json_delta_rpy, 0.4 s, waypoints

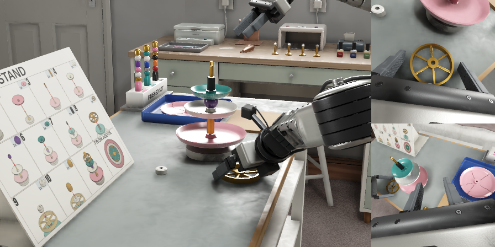R 505 -296 270, 64 42 -64, 55 -83 0, 42. L 469 26 17, 50 -58 -64, -75 -66 0, 110. Base. Camera 352 1195 484, 19 -94 -30, -98 -20 0

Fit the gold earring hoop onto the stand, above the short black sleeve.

{"right": {"position": {"x": 0.0, "y": -0.1, "z": -0.1}}, "left": {"position": {"x": 0.0, "y": -0.2, "z": 0.1}, "rotation": {"roll": 0.0, "pitch": 0.0, "yaw": -0.1}, "grip": 0.69}, "base": {"forward": -0.2, "left": 0.0, "turn_left": 0.0}}
